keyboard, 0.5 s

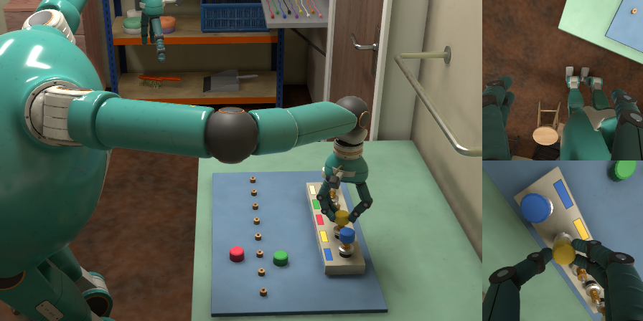R 215 784 1171, 1 100 0, -91 1 42, 23, tips 0 -21 145, 12 20 146, -12 20 146. L -224 567 1618, 0 100 0, 33 0 -94, 126, tips 0 75 145, 12 -74 147, -12 -74 147. Base. Camera 880, 0 49 87, 100 0 0

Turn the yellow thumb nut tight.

R> a1 s1 e59 x15 middle 0 0 1
